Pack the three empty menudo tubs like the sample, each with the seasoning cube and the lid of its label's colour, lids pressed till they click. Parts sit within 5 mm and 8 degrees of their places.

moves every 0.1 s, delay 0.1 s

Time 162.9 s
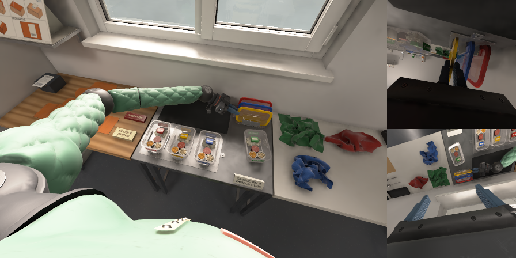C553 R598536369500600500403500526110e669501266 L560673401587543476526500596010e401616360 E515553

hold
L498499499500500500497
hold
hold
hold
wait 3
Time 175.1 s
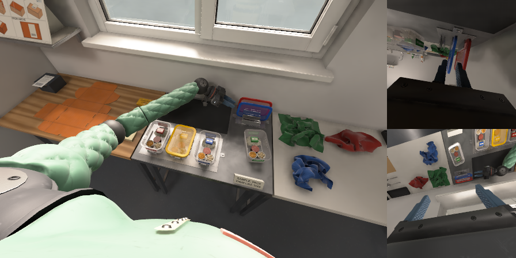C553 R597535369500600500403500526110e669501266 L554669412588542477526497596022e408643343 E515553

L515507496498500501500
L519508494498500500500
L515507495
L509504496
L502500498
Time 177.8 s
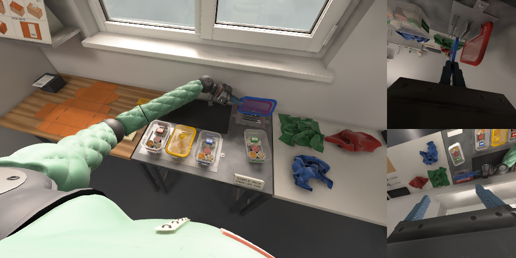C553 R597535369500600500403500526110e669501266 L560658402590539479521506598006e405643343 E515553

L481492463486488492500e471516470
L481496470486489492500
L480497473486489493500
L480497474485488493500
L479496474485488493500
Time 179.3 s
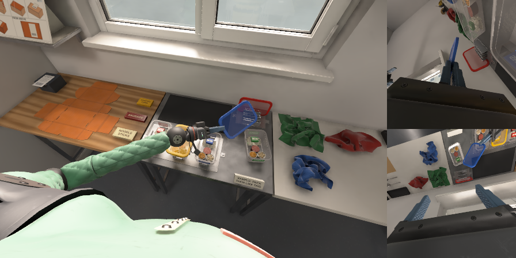C553 R598535369500600500403500526110e669501267 L531653358596504527479574564006e363657291 E515553

L482498477488489494500e513526429
L480498476487488493500e516523424
L479499476486488493500e522521419
L478499475486488493500e531519410
L479500475486488493500e538514408
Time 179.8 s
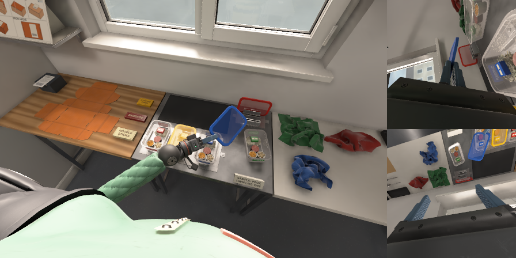C553 R598535370500600500403500526110e669502268 L521652347589502545478589541006e369670250 E515553

L480501476486488493500
L482505480486488493500
L484510484486487493500
L487514488486487493500
L489518491486488493500
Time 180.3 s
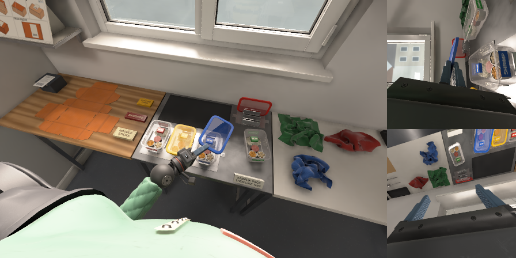C553 R598536370500600500403500526110e669502269 L511655336578506563483598512006e390673205 E515553

L492521494486488493500
L494521497488489494500
L496518499491492495500
L498510499495495497500
hold
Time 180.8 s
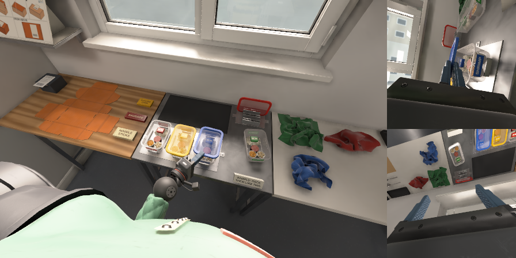C553 R598536371500600500403500526110e668502270 L507665334565513575495599487006e414669181 E515553

hold
hold
L498503500
L498507500501500500500
L498510501
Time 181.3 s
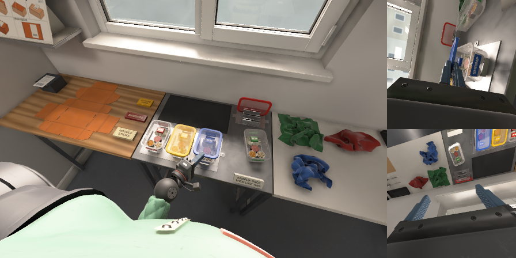C553 R598536371500600500403500526110e668502270 L507667334564514575496599485006e417669179 E515553

L498509500502500499500
L499507499503500499500
L499506497
L498503497501500500500
L498501498501500500506
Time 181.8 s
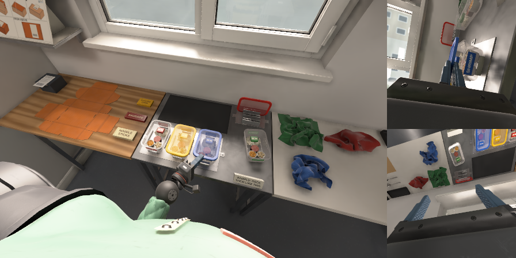C553 R598536371500600500403500526110e669502270 L506672334564510576497599489006e409669182 E515553

L499500499500500500500
hold
hold
hold
L498498495
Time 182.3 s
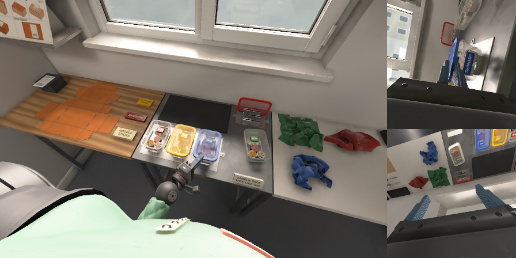C553 R598536371500600500403500526110e669502269 L506672334564510576497599490012e408669182 E515553

L496498491
L496498490
L496497490
L497497490
L497498491
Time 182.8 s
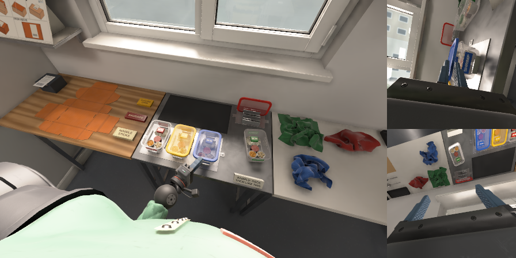C553 R598536371500600500403500526110e669502270 L505671330564510576497599489012e406666180 E515553

L498499494
hold
hold
hold
hold
L499487498504503502510
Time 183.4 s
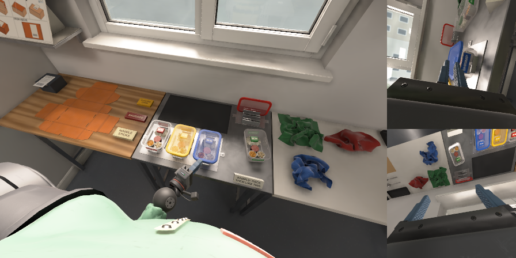C553 R598536371500600500403500526110e669502270 L505671328564510576497599489012e404665178 E515553

L499473497508506504500
L500463498511509505500
L501460500512511506500
L504466505513511506500
L508474512514512507500
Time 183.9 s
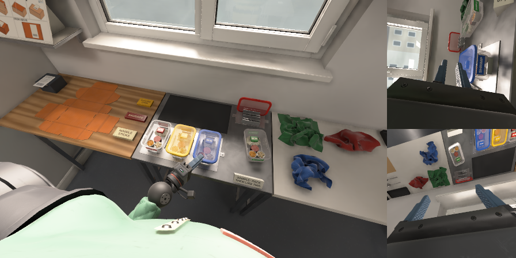C553 R598536371500600500403500526110e669502270 L505658327572505569489599504022e391666188 E515553

L512484520515512507500
L513491525515512507500
L514496527514512507500
L514498528514512507500
L512499526513510506500e470486592
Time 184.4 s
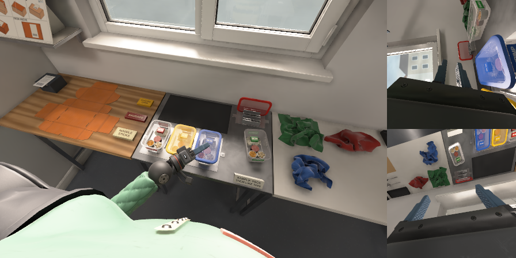C553 R598536371500600500403500526110e669502269 L512651338585499553480592533022e369669230 E515553

L511498525512510506500e474480589
L511498520510509505500e478475583
L510498519510508505500e481470581
L509500518509508505500e484468576
L508499517508507505500e488465574
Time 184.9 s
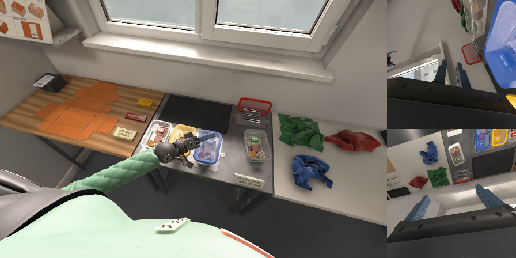C553 R598536370500600500403500526110e669502268 L519650350593499538479581555022e356658272 E515553

L507499515507507504500e491463568
L507499513507506503500
L507499514507506504500
L507499515508506504500e500457563
L507498514507506504500e503457559
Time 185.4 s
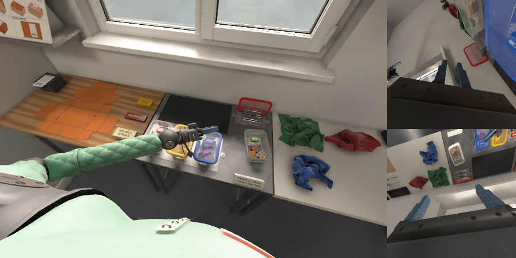C553 R598535370500600500403500526110e669501267 L523651358596501527481571567022e351641303 E515553

L508499513507506504500e507460553
L508498514507506504500e509461550
L508499514508507504500e512461548
L508499516508507504500e514460547
L509499517508508505500e517460545
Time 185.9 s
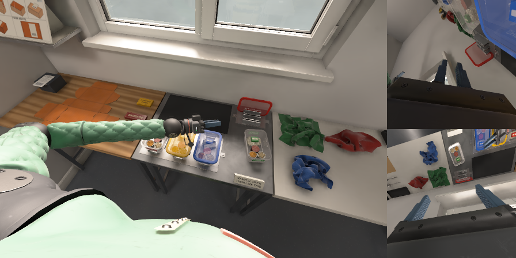C553 R598535369500600500403500526110e669501267 L527651367599505517484560578022e353622327 E515553

L509500518509508505500
L510500520510508506500
L511500523512509506500e526459543
L513499525512510507500e530462540
L514500527513512507500
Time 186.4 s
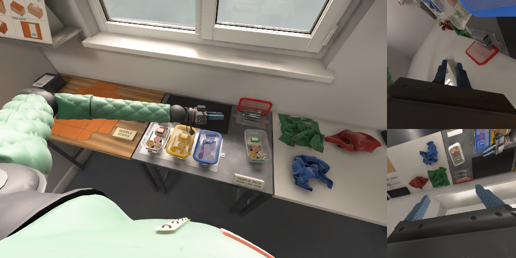C553 R598535369500600500403500526110e669501267 L532652377599512504492544589022e362602347 E515553

L514500529514512508500
L513502530514511508500
L512502532514511508500
L511503532514512508500
L510503534514512507500
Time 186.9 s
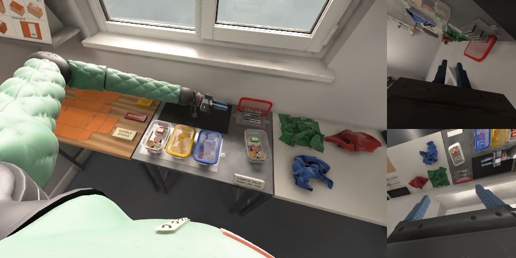C553 R598535369500600500403500526110e669501266 L539653393596526488507521598022e379580365 E515553

L511505536514511507500
L513512538512509507500
L517518540510508506500
L521525538507505503500
L524528531503502501500
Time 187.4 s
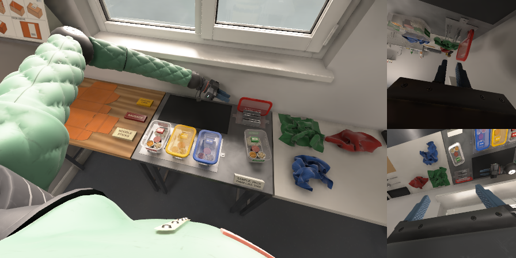C553 R598535369500600500403500526110e669501266 L546659414588541477525500597022e401569375 E515553

L524524517
L521515503
L513507497
L504502497
hold
